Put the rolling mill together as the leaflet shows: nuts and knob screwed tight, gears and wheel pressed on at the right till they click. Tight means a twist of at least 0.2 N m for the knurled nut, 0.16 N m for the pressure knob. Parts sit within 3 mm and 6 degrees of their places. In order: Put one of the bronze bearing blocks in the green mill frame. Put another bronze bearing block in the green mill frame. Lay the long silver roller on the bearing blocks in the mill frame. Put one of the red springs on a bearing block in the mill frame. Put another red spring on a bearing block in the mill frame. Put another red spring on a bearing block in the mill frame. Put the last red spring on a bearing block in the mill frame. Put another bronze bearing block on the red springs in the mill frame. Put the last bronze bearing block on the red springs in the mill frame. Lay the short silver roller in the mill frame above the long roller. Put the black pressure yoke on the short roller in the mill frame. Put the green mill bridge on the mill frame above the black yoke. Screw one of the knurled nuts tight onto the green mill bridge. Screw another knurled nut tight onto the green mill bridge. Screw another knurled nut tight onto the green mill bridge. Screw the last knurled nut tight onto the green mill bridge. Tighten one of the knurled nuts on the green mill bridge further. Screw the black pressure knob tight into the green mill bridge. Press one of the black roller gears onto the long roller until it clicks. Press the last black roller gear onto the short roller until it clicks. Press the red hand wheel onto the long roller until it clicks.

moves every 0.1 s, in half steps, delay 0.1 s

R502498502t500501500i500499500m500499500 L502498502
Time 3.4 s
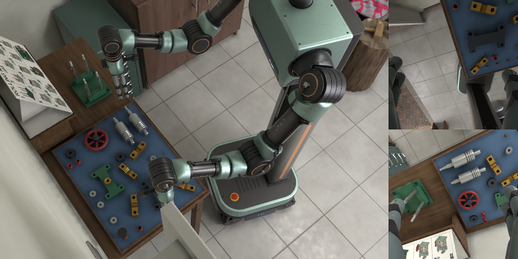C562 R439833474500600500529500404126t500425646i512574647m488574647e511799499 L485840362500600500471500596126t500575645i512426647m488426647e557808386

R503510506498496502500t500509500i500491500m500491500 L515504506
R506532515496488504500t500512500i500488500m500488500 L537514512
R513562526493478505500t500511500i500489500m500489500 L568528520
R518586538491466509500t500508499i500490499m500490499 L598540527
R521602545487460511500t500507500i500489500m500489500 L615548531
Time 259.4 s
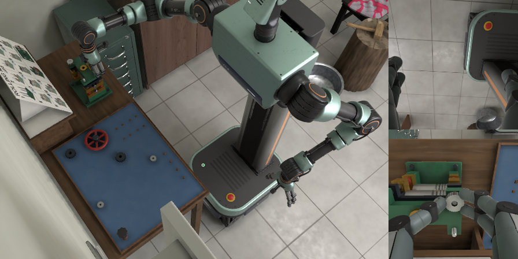C562 R408866508501600500557500418016t500483645i512516646m488516646e468824556 L603933404500600500438500579126t500575645i512426647m488426647e660828435

R504498500502618500500t500506498i500496499
R504498500502614500500t500505498m500496499
R504498500500618500500
R504498500500616500500
R504498500500616500500
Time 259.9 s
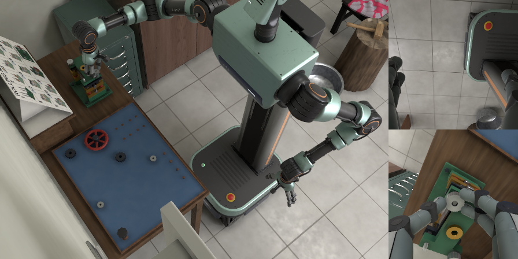C562 R408866508500600500455500410017t500483645i512516646m488517646e469824557 L603933404500600500438500579126t500575645i512426647m488426647e660828435

R504498500500618500500
R502498500500616500500t500509496i500492497m500492497
R500498502502620500500t500518492i500486494m500486494
R498498502502622500500t500523488i500481491m500481492
R498498504500618500500
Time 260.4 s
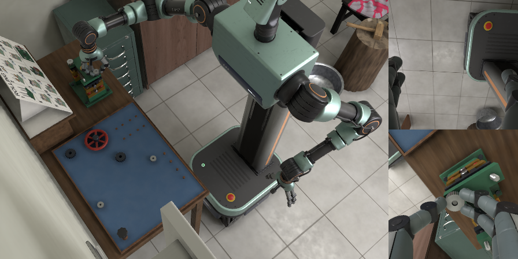C562 R408866508500600500400500508015t500483645i512515646m488516645e469824556 L603933404500600500438500579126t500575645i512426647m488426647e660828435

R500496504500616500500t500524488
R499496506500616500500
R501496506502618500500
R501496506502618500500i500482493
R503496506502616500500
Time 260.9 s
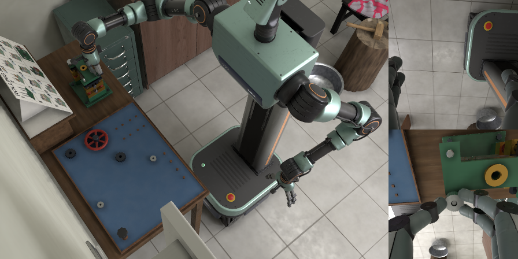C562 R408867507501600500459500591014t500483645i512515645m488515645e468824556 L603933403500600500438500579126t500575645i512426647m488426647e660828435

R503496506500616500500
R505496507500612500500
R505496507502574500500
R506496505502530500500
hold
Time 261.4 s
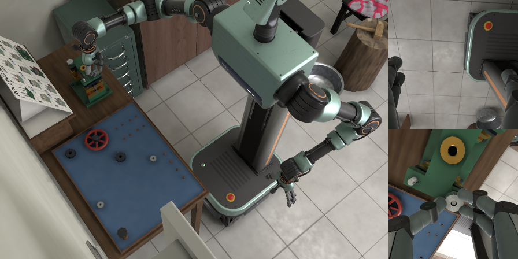C562 R408867508500600499540500592014t500483645i512513645m488515645e469824557 L603933403500600500438500579126t500575645i512426647m488426647e660828435

hold
Rt500520491i500487495m500487495
Rt500508497i500495498m500495498
Rt500499500i500501500m500501500
Rt500498500i500502500m500502500
Rt500498500i500504500m500504500
Rt500498499i500504500m500505500
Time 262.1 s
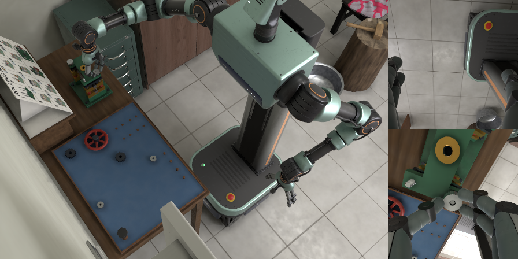C562 R408866508500600500543500590019t500479646i512515646m488515645e469824557 L603933404500600500438500579126t500575645i512426647m488426647e660828435

Rt500497500i500507501m500506501
Rt500497500i500506501m500505501
R502496500t500496500i500507501m500505501
R502482500i500506500m500505500
R502464498500498500500i500504500m500504500
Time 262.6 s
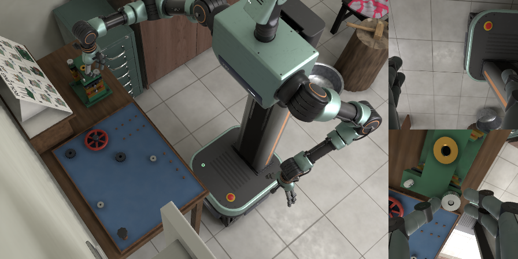C562 R408866508500600500543500591032t500474645i512523646m488523646e468823557 L603933404500600500438500579126t500575645i512426647m488426647e660828435

R501450488500488502500
R503446474499474506500
R504470448499450510500
R503500424498426514500
R502528408500410514500
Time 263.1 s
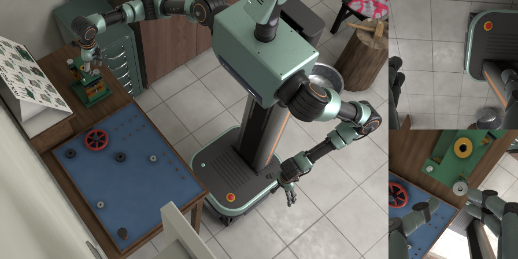C562 R408856503496600499523502597037t500472645i512526646m488526646e466823553 L603933404500600500438500579126t500575645i512426647m488426647e660828435

R503544400505404513500
R503550400507404511500
R503554402509404509500
R501556401509402507500
R501556401512402503500
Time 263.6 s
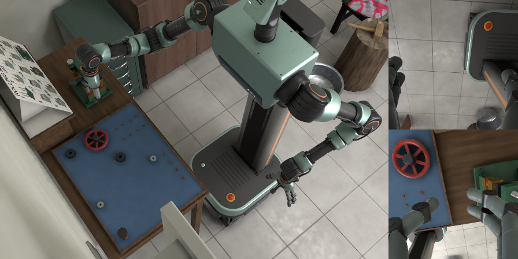C562 R408869474489599496435496576037t500472645i512526646m488526646e472844519 L603933404500600500438500579126t500575645i512426647m488426647e660828435

R501556401512400499500
R501558400512398497500
R501558403511402493500
R502554414509412491500
R501548436505436493500
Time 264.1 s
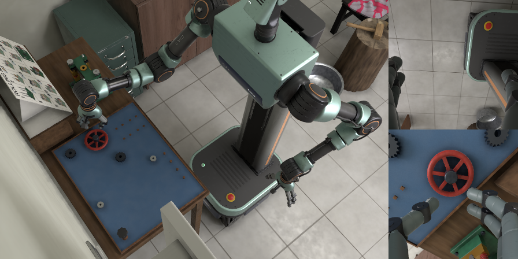C562 R408884450495600498400495503037t500472645i512526646m488526646e475843495 L603933403500600500438500579126t500575645i512426647m488426647e660828435

R503544460503458494500
R502526486500480496500
R500510498
hold
hold
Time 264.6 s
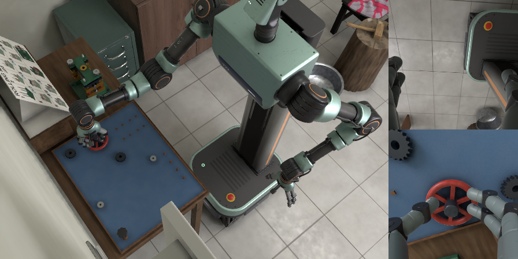C562 R408893440501600500405501468037t500472645i512526646m488526646e473838485 L603933403500600500438500579126t500575645i512426647m488426647e660828435

hold
hold
hold
R498500502
hold
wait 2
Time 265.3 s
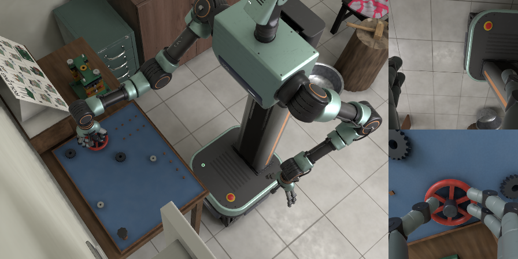C562 R408893440501600500405501469037t500472645i512526646m488526646e473837485 L603933403500600500438500579126t500575645i512426647m488426647e660828435

B501500502
B504499513
B508499530
B512499546
B516498559
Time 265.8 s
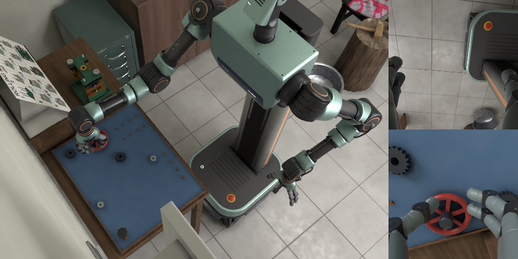C562 R409893426501600500408501461037t500472645i512526646m488526646e470837476 L606933405500600500432500573126t500575645i512426647m488426647e660828440

B518498565
B518498566
B518498565
B515498557
B511499543
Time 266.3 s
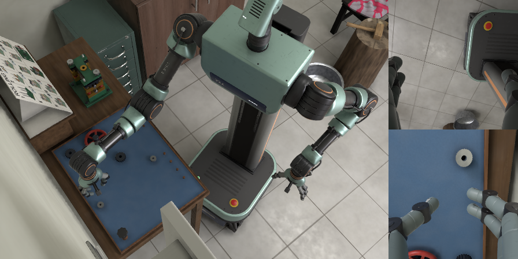C562 R417893387501600500418501442037t500472645i512526646m488526646e466837452 L614933408500600500418500557126t500575645i512426647m488426647e660828453

B507500527
hold
hold
hold
hold
